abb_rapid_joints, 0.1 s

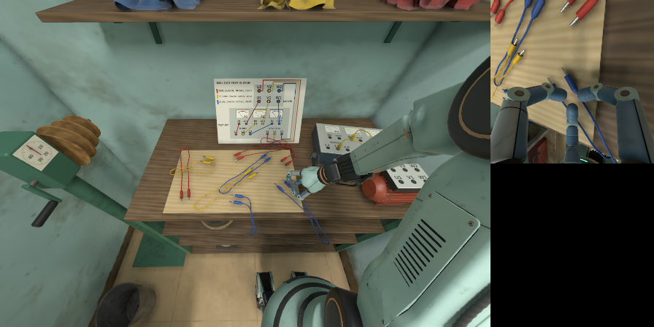R joints 16 15 135 69 34 44, 377 14 938, 27 43 -86, -46 -73 -51, 18, tips 0 -17 132, 15 9 132, -15 9 133. Torso joints 279. Base. Camera 47 209 1521, 60 -1 -80, -1 -100 0
MoveAbsJ [16.1,14.7,134.9,69.5,33.8,43.5], vmax, fine, tool0;
g_MoveTo 18.2;
Set_thumb [0.0,-17.2,132.3];
Set_index [14.7,8.5,132.2];
Set_middle [-14.7,8.6,132.5];
Set_torso [279.0];
Set_base [0.0,0.0,0.0];

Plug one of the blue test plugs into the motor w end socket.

MoveAbsJ [15.5,15.5,134.7,70.7,33.4,42.6], vmax, fine, tool0;
g_MoveTo 18.0;
Set_thumb [0.0,-16.7,131.7];
Set_index [15.0,8.6,132.3];
Set_middle [-14.7,8.7,132.6];
Set_base [-0.2,0.1,0.0];
